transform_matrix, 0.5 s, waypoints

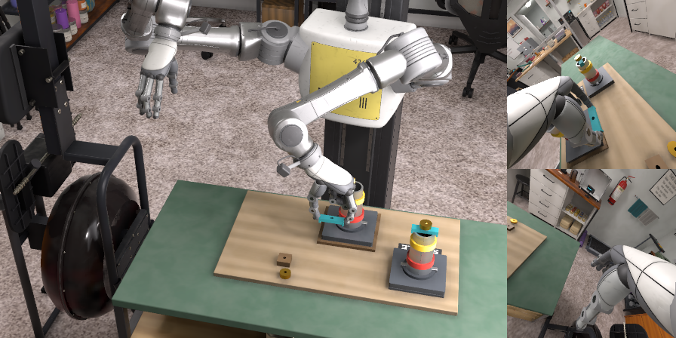R 593 -320 1121, 0 0 -100, 100 0 0, 104, tips 9 -10 133, 25 112 135, 7 113 135, -11 113 131. L 696 155 981, 1 0 -100, 20 -98 0, 35, tips 13 -15 134, 17 -82 135, 7 -48 68, -11 -47 60. Base. Camera 1946 521 2029, -75 -33 -58, -40 92 -1
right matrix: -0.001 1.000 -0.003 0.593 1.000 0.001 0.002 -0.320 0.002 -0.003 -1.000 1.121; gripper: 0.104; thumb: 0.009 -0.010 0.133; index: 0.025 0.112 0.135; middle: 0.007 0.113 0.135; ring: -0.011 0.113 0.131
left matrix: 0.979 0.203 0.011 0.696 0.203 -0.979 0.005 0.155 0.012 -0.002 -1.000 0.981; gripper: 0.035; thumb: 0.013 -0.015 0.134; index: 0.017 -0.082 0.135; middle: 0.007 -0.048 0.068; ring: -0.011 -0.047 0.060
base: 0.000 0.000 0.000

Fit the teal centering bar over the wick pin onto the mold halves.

right matrix: -0.001 1.000 -0.003 0.594 1.000 0.001 0.001 -0.320 0.001 -0.003 -1.000 1.121
left matrix: 0.973 0.232 0.006 0.607 0.232 -0.973 0.002 0.172 0.006 0.000 -1.000 1.054; gripper: 0.019; thumb: 0.014 -0.027 0.133; index: 0.017 -0.071 0.133; ring: -0.011 -0.046 0.060
